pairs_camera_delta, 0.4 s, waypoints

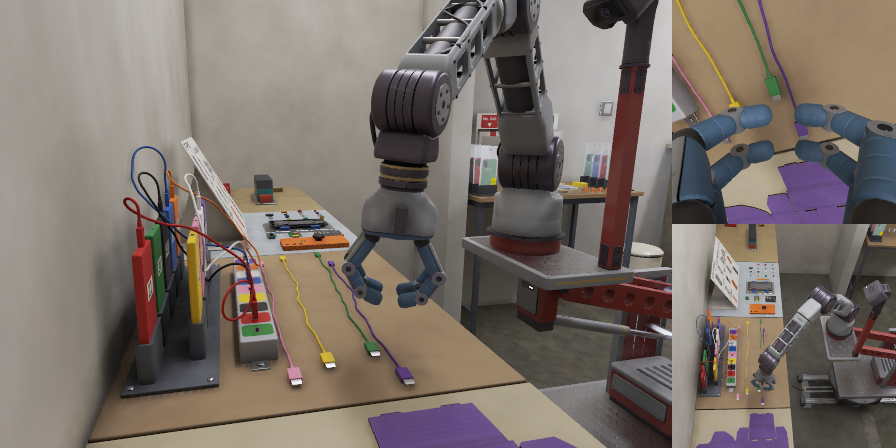R 69 100 618, -8 97 23, 99 10 -7, 17, tips 18 -17 131, 18 17 131, -18 17 131, -18 -17 131. Base. Camera 310, 0 -98 -21

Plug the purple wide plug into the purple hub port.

position x=+8 y=+62 z=+1 rotation rx=+10.3 ry=-16.2 rz=-8.1 grip=+1 thumb thumb_x=+0 thumb_y=+0 thumb_z=-1 index index_x=+0 index_y=+0 index_z=-1 middle middle_x=+0 middle_y=+0 middle_z=+0 ring ring_x=+0 ring_y=+0 ring_z=+0 | base forward=+0 left=+0 turn_left=+0.0
